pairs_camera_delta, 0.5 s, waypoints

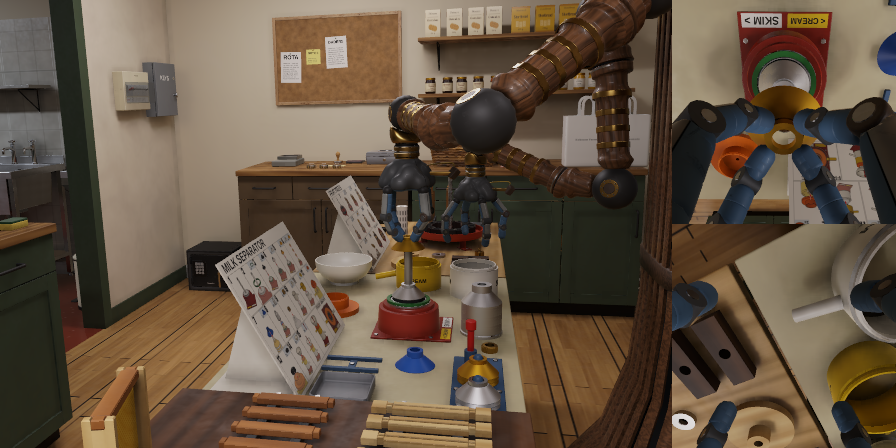R 420 34 1961, 4 98 19, -99 6 -14, 148, tips 0 -84 179, 84 0 179, 0 84 179, -83 0 179. L 170 23 1542, 3 98 19, 55 14 -83, 31, tips 0 25 178, 25 0 179, 0 -25 178, -24 0 178. Base. Camera 1337, -3 -98 -19

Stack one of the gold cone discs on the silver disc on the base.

R: position x=+0 y=+0 z=+0 rotation rx=-0.1 ry=+0.0 rz=+0.0 grip=+1 thumb thumb_x=+0 thumb_y=+0 thumb_z=+0 index index_x=+0 index_y=+0 index_z=+0 middle middle_x=+0 middle_y=+0 middle_z=+0 ring ring_x=+0 ring_y=+0 ring_z=+0 | L: position x=+2 y=+61 z=+12 rotation rx=+0.1 ry=+0.0 rz=+0.1 grip=-15 thumb thumb_x=+0 thumb_y=-3 thumb_z=-1 index index_x=-6 index_y=+0 index_z=-2 middle middle_x=+1 middle_y=+3 middle_z=-1 ring ring_x=+5 ring_y=+1 ring_z=-2 | base forward=+0 left=+0 turn_left=+0.0
